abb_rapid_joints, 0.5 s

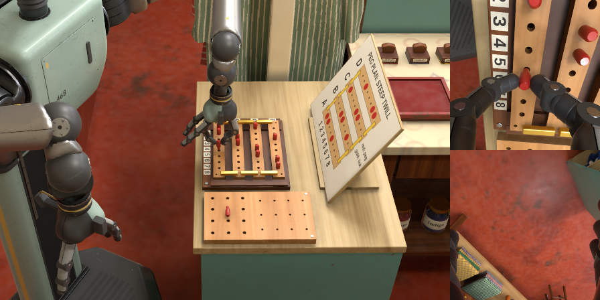R joints 158 59 -144 119 -85 30 45, 421 -382 282, 0 0 -100, 0 100 0, 126, tips 0 -75 145, 23 74 147, 0 74 147, -23 74 147. L joints 104 57 -121 130 -71 -4 7, 379 270 51, -3 -1 -100, 89 46 -3, 9, tips 0 13 145, 23 -93 136, 0 -13 147, -23 -97 134. Torso joints 775. Base. Camera 1007 -999 1300, -32 67 -67, 90 44 1
T_ROB_R: MoveAbsJ [158.0,59.4,-144.1,118.7,-84.5,29.7,45.3], vmax, fine, tool0;
T_ROB_R: g_MoveTo 126.1;
T_ROB_R: Set_thumb [0.0,-75.4,145.1];
T_ROB_R: Set_index [23.0,73.7,146.7];
T_ROB_R: Set_middle [0.0,73.7,146.7];
T_ROB_R: Set_ring [-23.0,73.7,146.7];
T_ROB_L: MoveAbsJ [104.5,57.3,-121.3,129.7,-70.5,-4.2,6.6], vmax, fine, tool0;
T_ROB_L: g_MoveTo 8.6;
T_ROB_L: Set_thumb [0.0,13.5,145.1];
T_ROB_L: Set_index [23.0,-92.7,136.1];
T_ROB_L: Set_middle [0.0,-12.8,146.7];
T_ROB_L: Set_ring [-23.0,-96.7,134.4];
Set_torso [775.4];
Set_base [0.0,0.0,0.0];

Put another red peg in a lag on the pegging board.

T_ROB_R: Set_thumb [0.0,-75.3,145.1];
T_ROB_R: Set_index [23.0,73.6,146.8];
T_ROB_R: Set_middle [0.0,73.6,146.8];
T_ROB_R: Set_ring [-23.0,73.6,146.8];
T_ROB_L: MoveAbsJ [104.0,57.2,-121.3,129.6,-70.0,-4.9,6.5], vmax, fine, tool0;
T_ROB_L: g_MoveTo 0.0;
T_ROB_L: Set_thumb [0.0,10.5,144.3];
T_ROB_L: Set_middle [0.0,-7.6,145.0];
T_ROB_L: Set_ring [-23.0,-96.9,134.4];
